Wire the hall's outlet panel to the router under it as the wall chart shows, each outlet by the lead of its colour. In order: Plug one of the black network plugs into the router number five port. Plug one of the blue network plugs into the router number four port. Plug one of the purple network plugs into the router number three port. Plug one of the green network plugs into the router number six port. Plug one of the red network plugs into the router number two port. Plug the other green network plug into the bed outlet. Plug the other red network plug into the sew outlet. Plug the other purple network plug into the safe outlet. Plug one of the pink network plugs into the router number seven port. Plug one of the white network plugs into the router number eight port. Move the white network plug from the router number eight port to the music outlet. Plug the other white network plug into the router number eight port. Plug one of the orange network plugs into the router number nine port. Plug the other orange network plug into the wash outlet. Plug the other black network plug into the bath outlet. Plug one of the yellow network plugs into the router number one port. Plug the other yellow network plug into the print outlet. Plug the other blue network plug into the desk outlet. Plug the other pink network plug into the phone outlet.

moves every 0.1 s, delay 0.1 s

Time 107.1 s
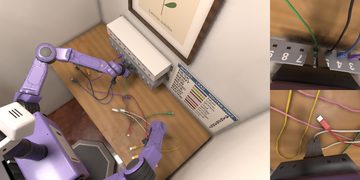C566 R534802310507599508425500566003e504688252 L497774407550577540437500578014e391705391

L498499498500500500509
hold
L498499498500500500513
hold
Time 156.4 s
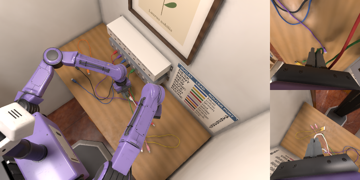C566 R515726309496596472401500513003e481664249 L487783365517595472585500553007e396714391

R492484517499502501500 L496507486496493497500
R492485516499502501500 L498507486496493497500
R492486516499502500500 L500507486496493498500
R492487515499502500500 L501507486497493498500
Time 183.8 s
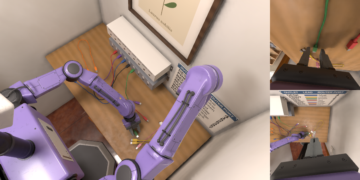C566 R547670311502600503576500435003e498652250 L503798312524587457587500549034e422713370

L500509500
hold
hold
hold
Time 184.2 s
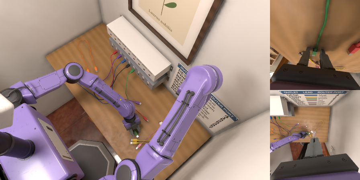C566 R547670311503600503576500435003e498652250 L503801312524587457587500549034e423715369

L499501499500500500466
hold
hold
hold
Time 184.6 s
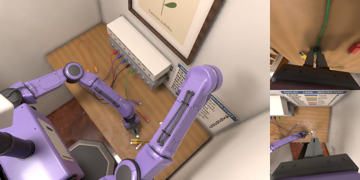C566 R547670311503600503576500435003e498652250 L502801312524587457587500549014e423715369

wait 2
L501498500
L500494500
L500485501
L498476504500498500500
L496469513500494500500
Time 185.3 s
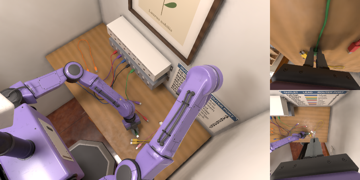C566 R547670311502600503576500435003e498652250 L503799312524587457587500549014e423714370

L492467523500489500500e483473523
L488469535499484500500e475471528
L485473544499481500500e471470528
L483475549499479500500e469467525
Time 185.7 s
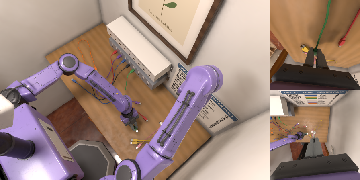C566 R547670311502600503576500435003e498652251 L500788319529587461581499559014e418704377

L482476550500478501500e467469523
L482476550500477501500
L483476550500477501500
L483476550500477500500
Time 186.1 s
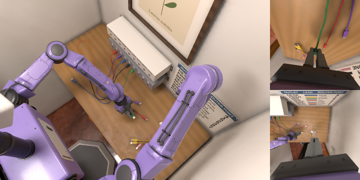C566 R547670311502600503576500435003e498652250 L494779337539587469562500578014e406693386

L482476551500478500500e465476512
L482476551500477500500e465480510
L482476552500477501500e465482508
L481476552501477501500e465483506
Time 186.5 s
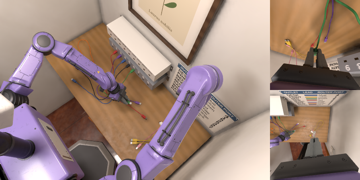C566 R547670311502600503576500435003e499652250 L489771355546587481538500592014e394684391

L481476552501477500500
L481476551501477500500
L481476551500477500500
L481476551500477501500e470492501
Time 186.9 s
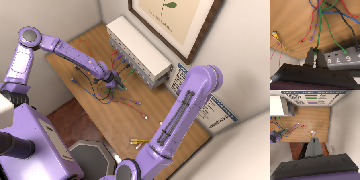C566 R547670311502600503576500435003e498652250 L482762373550587495511500599014e381678393

L481476552500477501500e472493500
L481476553501477501500e475494499
L480476553501477500500
L480476552501477500500
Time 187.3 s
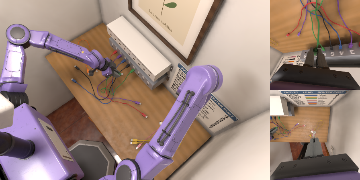C566 R547670311502600503576500435003e498652250 L476753391549587508483500598014e371675393

L480476551500477500500
L480476552500477501500
L480477551501478501500e489495497
L486483548501480501500e497497499
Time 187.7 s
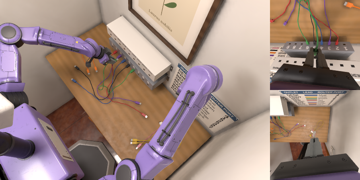C566 R547670311502600503576500435003e498652251 L469745409545587521456501590014e364673392

L493491543501484500500
L505502536501489500500
L513509527
L515511518
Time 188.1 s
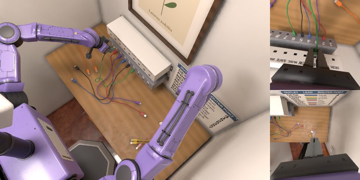C566 R547670311503600503576500435003e499652250 L466741425540587531438500579014e365672392

L511508510
L506504505500500500500
hold
hold
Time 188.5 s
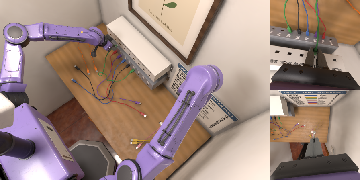C566 R547670311502600503576500435003e499652250 L470744430539587532437500578014e371672392

hold
hold
hold
hold
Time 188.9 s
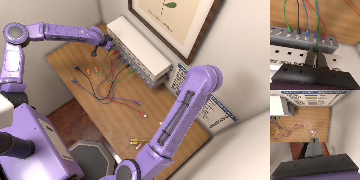C566 R547670311503600503576500435003e499652250 L470744430539587532437500578014e371672392

L502499501
L505498502
L508498505500500499500
L510499507
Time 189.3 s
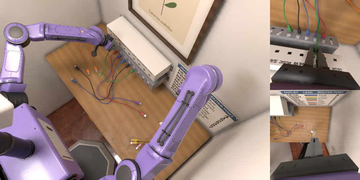C566 R547670311503600503576500435003e499652250 L471744430539587532437500578014e372672392

L511500509501500499500
L511500509501500499500
L513501510502500498500
L514501512
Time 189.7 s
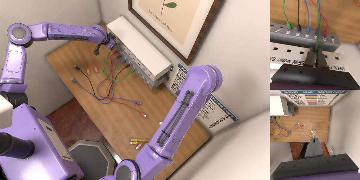C566 R546670311503600503576500435003e499652250 L474744432539586532437500578014e375673392

L515501512
L512500510
L510500508
R506503504 L506500505501500498500
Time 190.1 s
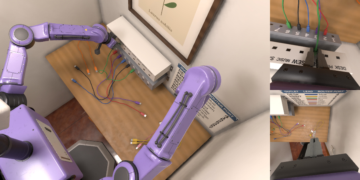C566 R545669310503600503576500435003e498652250 L475744433539587532437500578014e378673392

L503500501501500499500e493501501
L500500499500500499500
R502501502 L499500499
hold
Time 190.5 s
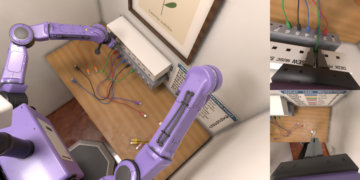C566 R547670311503600503576500435003e499652250 L475744433538587532437500577014e377673392

hold
L500500498500500500500
hold
R500500500 L500500499
